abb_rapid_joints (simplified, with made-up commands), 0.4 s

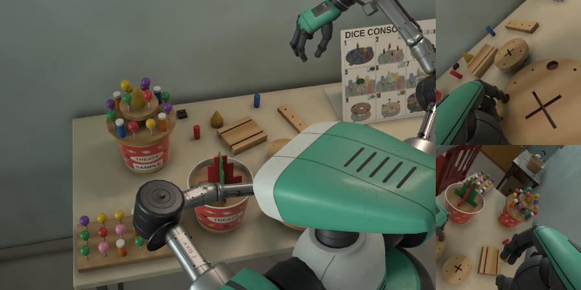R joints 142 72 -91 82 124 -99 -38, 479 -370 357, -1 0 -100, 49 87 -1, 22, tips 15 28 125, 24 65 126, 7 65 126, -10 40 66, -22 40 59. L joints 111 0 -101 115 53 -76 93, 353 -178 50, 0 0 -100, -86 50 0, 65, tips 15 8 124, 15 -101 125, 6 -44 74, -10 -40 66, -21 -39 60. Torso joints 143. Base. Camera -137 486 1126, 51 -45 -73, -66 -75 0
T_ROB_R: MoveAbsJ [142.5,72.5,-91.0,81.7,124.2,-98.9,-38.0], v10, fine, tool0;
T_ROB_R: g_MoveTo 22.2;
T_ROB_R: Set_thumb [15.1,28.1,124.6];
T_ROB_R: Set_index [23.9,65.0,125.6];
T_ROB_R: Set_middle [6.7,65.5,125.7];
T_ROB_R: Set_ring [-10.0,39.8,66.3];
T_ROB_R: Set_little [-21.7,39.6,59.1];
T_ROB_L: MoveAbsJ [111.4,0.0,-100.8,115.1,53.0,-76.5,93.1], v10, fine, tool0;
T_ROB_L: g_MoveTo 65.2;
T_ROB_L: Set_thumb [15.0,8.0,124.3];
T_ROB_L: Set_index [15.4,-100.9,125.2];
T_ROB_L: Set_middle [6.1,-43.6,74.0];
T_ROB_L: Set_ring [-9.7,-39.8,66.1];
T_ROB_L: Set_little [-21.2,-38.9,59.5];
Set_torso [143.2];
Set_base [0.0,0.0,0.0];

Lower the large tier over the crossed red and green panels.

T_ROB_R: MoveAbsJ [142.5,72.5,-91.0,81.7,124.3,-99.0,-38.1], v10, fine, tool0;
T_ROB_R: Set_middle [6.7,65.0,125.7];
T_ROB_R: Set_little [-21.0,39.7,58.7];
T_ROB_L: MoveAbsJ [110.3,-0.3,-102.1,114.7,51.4,-76.0,93.8], v30, fine, tool0;
T_ROB_L: g_MoveTo 65.3;
T_ROB_L: Set_thumb [15.2,8.0,124.4];
T_ROB_L: Set_index [14.9,-100.9,125.1];
T_ROB_L: Set_middle [5.9,-43.3,74.5];
T_ROB_L: Set_ring [-9.7,-40.1,66.4];
T_ROB_L: Set_little [-21.0,-38.9,59.8];
Set_base [-0.1,0.0,0.0];
